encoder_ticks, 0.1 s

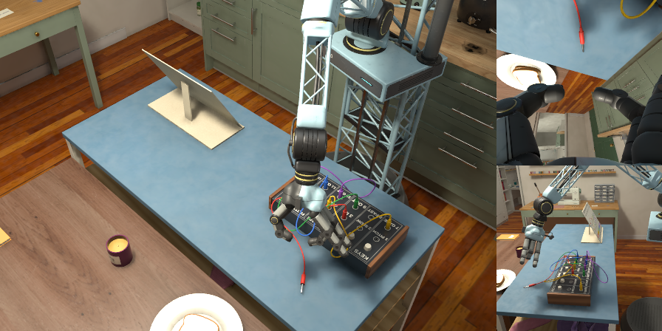R joints -22 48 21 86 -22 24 -74, 750 540 176, 28 33 -90, -60 79 11, 42, tips 0 -34 158, 30 123 159, 0 31 160, -30 125 157. Torso joints 590. Base. Camera 1332 1197 1325, -38 -60 -70, -84 54 0
1793,2595,2290,3030,1801,2322,1205,42,0,-34,158,30,123,159,0,31,160,-30,125,157,590,0,0,2048

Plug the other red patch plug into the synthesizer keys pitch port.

1706,2615,2198,3037,1793,2304,1313,42,0,-34,159,30,125,156,0,31,160,-30,125,157,590,0,0,2048
